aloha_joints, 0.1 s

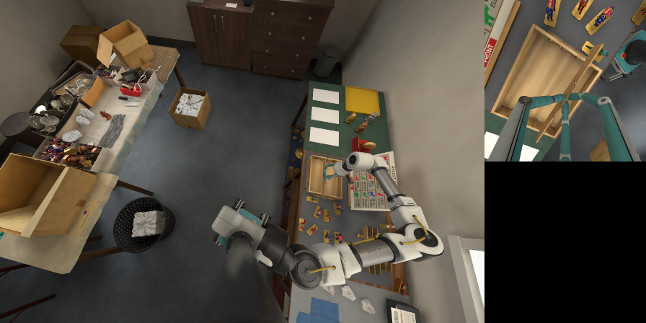R joints 97 54 -116 83 -78 69 96, 552 -296 128, -3 9 -100, -33 94 9, 4, tips 0 -6 199, 8 5 199, -8 5 200. Torso joints 395. Base. Head 30 69. Camera 40 18 1134, 31 19 -93, 50 -87 -1
[1.698, 0.950, -2.030, 1.452, -1.365, 1.200, 1.669, 0.02, 0.000, -0.006, 0.199, 0.008, 0.005, 0.199, -0.008, 0.005, 0.200, 0.395, 0.000, 0.000, 0.000, 0.522, 1.200]

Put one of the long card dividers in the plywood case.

[1.656, 0.852, -2.035, 1.376, -1.344, 1.152, 1.683, 0.00, 0.000, 0.006, 0.195, 0.006, -0.002, 0.198, -0.008, -0.003, 0.199, 0.391, 0.000, 0.000, 0.000, 0.522, 1.200]
